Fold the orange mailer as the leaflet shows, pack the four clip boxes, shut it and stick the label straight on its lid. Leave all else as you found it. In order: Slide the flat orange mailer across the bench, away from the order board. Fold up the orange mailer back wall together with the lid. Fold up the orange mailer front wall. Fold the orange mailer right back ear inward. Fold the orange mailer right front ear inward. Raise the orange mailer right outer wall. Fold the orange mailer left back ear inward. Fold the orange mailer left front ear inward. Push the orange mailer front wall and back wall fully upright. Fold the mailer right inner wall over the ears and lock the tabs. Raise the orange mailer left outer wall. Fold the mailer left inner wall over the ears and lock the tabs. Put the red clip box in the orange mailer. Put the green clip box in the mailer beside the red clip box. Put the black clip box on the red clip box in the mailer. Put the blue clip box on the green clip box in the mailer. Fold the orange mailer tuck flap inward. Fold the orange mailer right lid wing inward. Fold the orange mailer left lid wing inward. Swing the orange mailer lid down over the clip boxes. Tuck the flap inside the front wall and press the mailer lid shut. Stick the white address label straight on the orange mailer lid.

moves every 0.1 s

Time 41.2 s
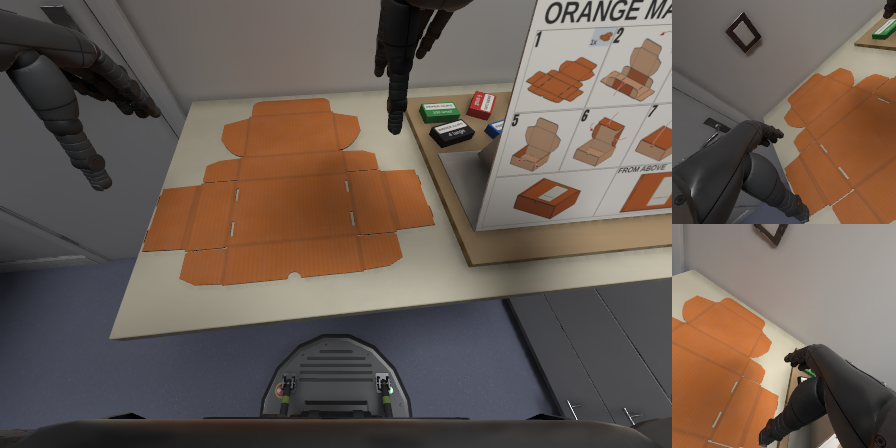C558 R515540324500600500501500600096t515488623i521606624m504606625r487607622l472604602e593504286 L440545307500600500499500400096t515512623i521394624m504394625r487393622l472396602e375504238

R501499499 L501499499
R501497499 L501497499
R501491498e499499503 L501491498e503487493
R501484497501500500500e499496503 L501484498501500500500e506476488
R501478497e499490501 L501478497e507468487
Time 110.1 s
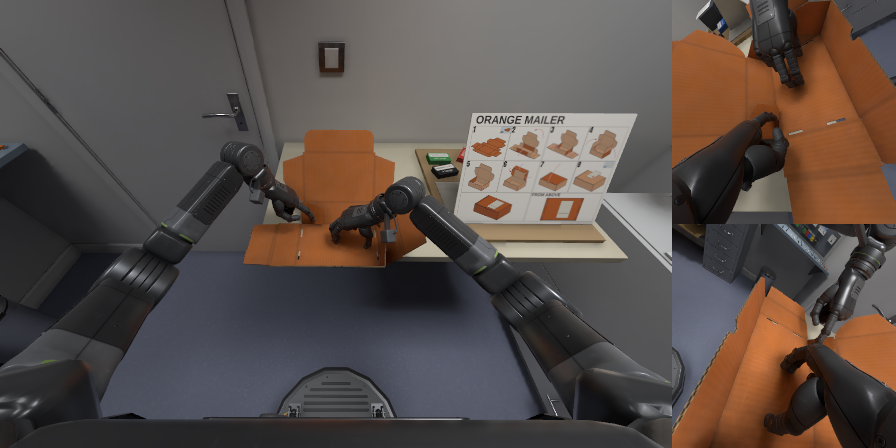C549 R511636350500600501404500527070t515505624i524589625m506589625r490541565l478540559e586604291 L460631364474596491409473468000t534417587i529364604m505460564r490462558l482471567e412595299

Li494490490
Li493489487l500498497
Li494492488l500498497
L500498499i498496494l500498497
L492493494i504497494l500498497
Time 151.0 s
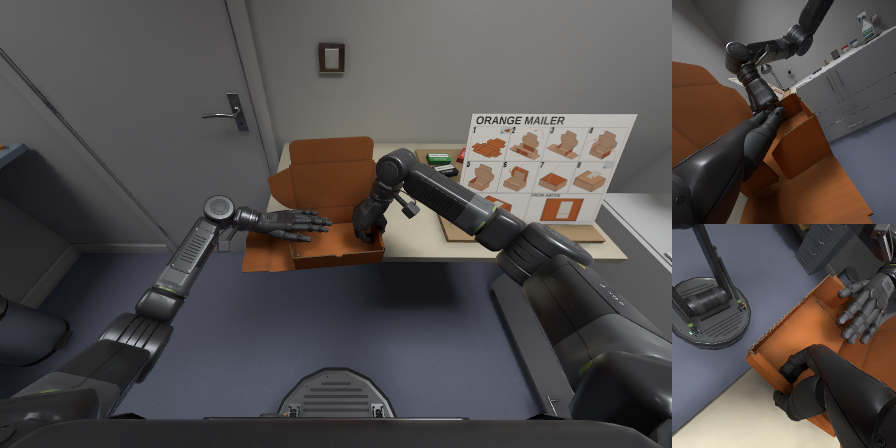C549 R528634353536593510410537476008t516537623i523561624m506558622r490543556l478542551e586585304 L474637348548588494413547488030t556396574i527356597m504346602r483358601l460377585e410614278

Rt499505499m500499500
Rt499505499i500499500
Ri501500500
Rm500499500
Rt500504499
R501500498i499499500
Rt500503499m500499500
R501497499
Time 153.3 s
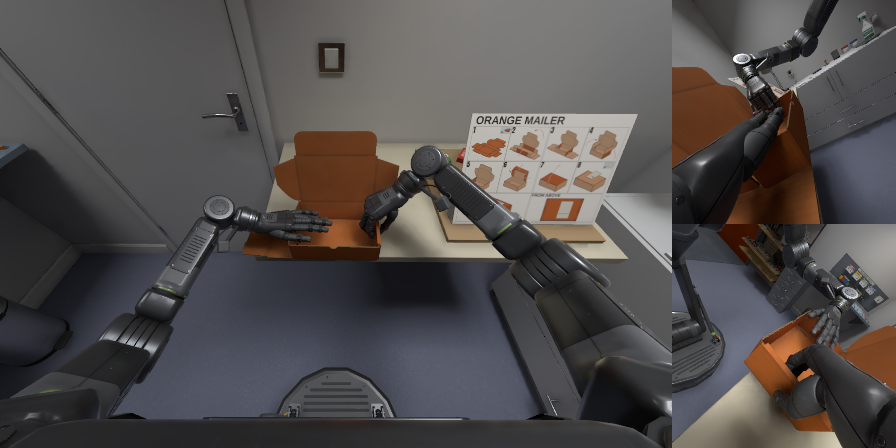C549 R528629353498600499404498474008t516537624i524562625m506558624r490542558l478541553e591589299 L474637347548588494412547488030t555396574i527356597m504346602r483358601l460377585e409614277

Rt501513495i498490497m500495498r500500499l500500499
Rt501514495
Ri499490497r500501498l500501499
hold
hold
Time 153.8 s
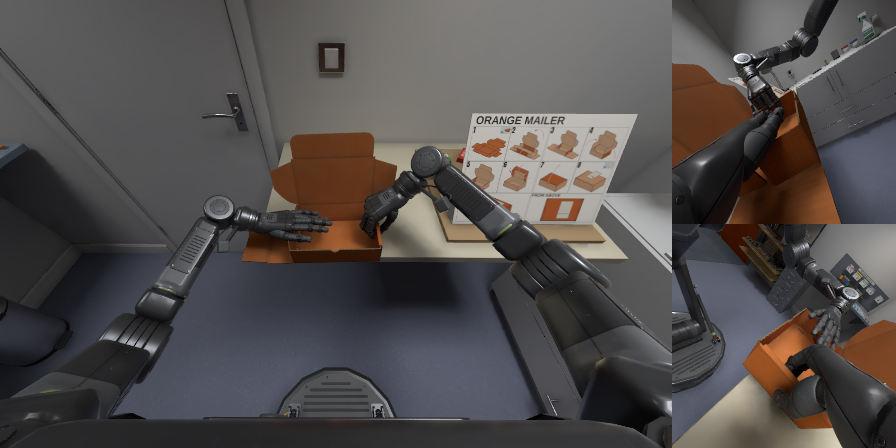C549 R528629353498600499404498474005t516538623i523560625m506557623r490543556l478542552e591590299 L474637347548588494412547488030t555396574i527356597m504346602r483358601l460377585e409614277

Rm500496499
hold
Lr500501500
Lr500497496
hold
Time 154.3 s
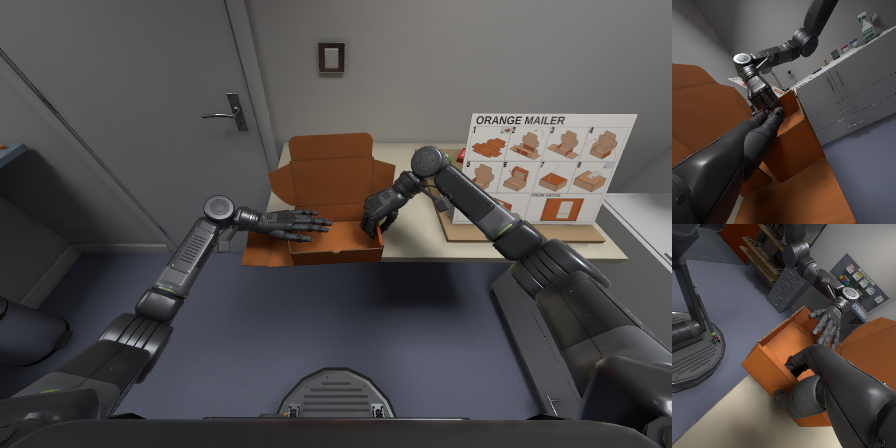C549 R528629353498600499404498474005t515538623i524560625m506557624r490543556l478542551e591590299 L474637348548588494412547488030t555396574i527356597m504346602r483360603l460377585e409614277

hold
R501499498t503514496m499495498l500500499
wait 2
R500498499
hold
R500499499t503512495
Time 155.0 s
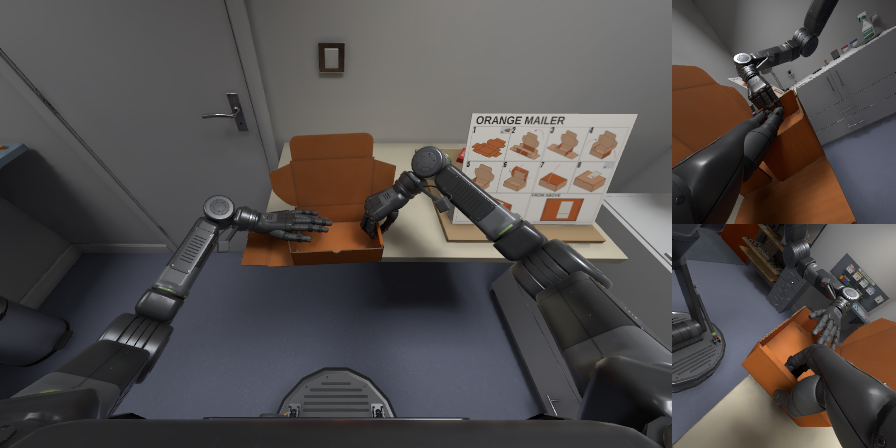C549 R528629352498600499404498474005t516538624i524560625m505556624r490543556l478542551e592590298 L474637348548588494412547488030t555396574i527356597m504346602r483358601l460377585e409614277

R500503499t503511496i498492497m500496498
R500508499t502509497m500497499
R500510499t502509497i499493497
R500510499t502508497m500498499
R501512499i500494498
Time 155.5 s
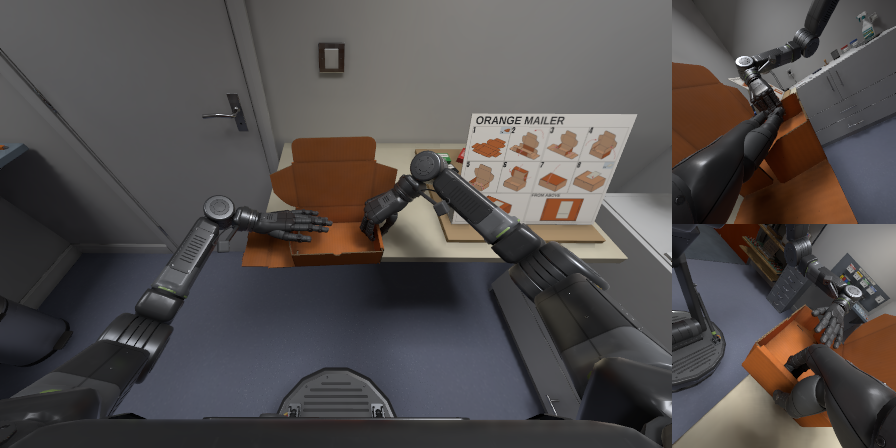C549 R528632353498600500404498474005t517537624i523559624m506556624r490544555l478542550e591591298 L474637348548588494412547488030t555396574i527356597m504346602r483358601l460377585e410614278

R501516499t501508498i499495499
R502517499t499509497i500498500m501500500
R502517498
R502510498
R501501498
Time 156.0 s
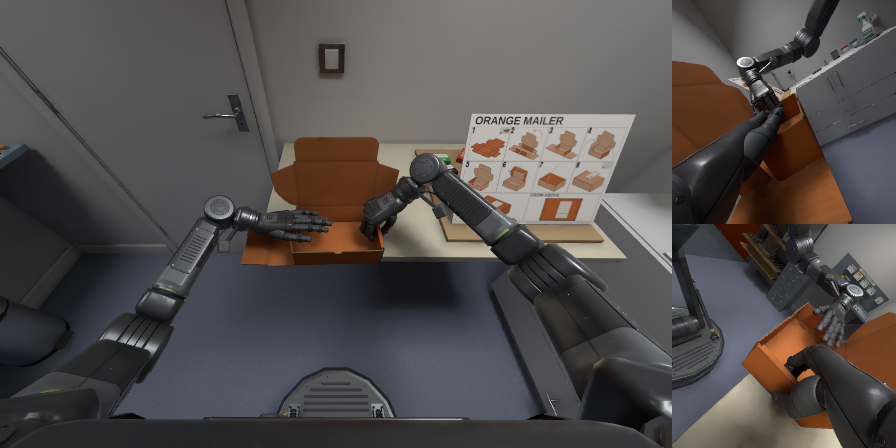C549 R528632354498600502404498474006t518536624i524559625m507556623r490543554l478542550e591591299 L474637348548588494413547488030t555396574i527356597m504346602r483358601l460377585e410614278

R501499498
Ri499497499
Rt499509498m499499500
Lr500501500
Rt499507498i500497499 L500498499r499497496
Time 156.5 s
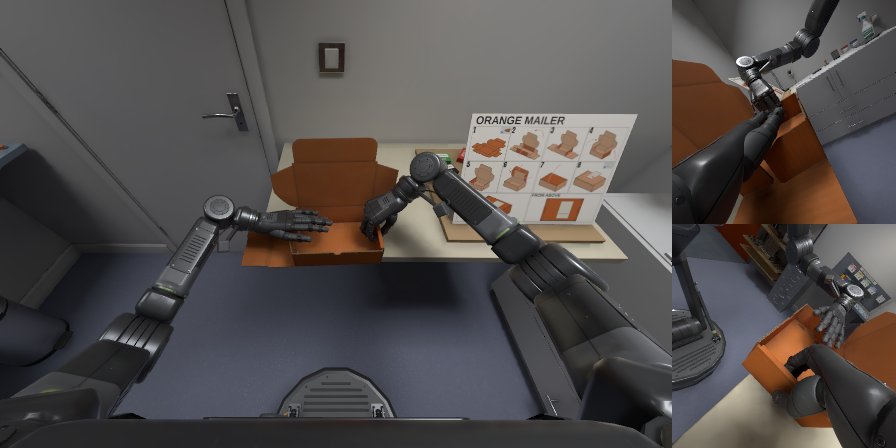C549 R528632353498600500404498474006t517537624i523559625m506556624r490544555l478542550e591591298 L474637348548588494413547488030t555396574i527356597m504346602r483359602l460377585e410614278

R500500499t500503499i500499500 L500491499
Rt500500499i500501500m501500500r500500501 L498481499500499501500
Rt500499500i500501500m501502500r500499500 L486475497502498505500
Rt500498500i500502500m501503500r500500499 L471472495503496509500r500497496
R501497499t500498500i500503500m500503500r500500499 L460472492504494512500
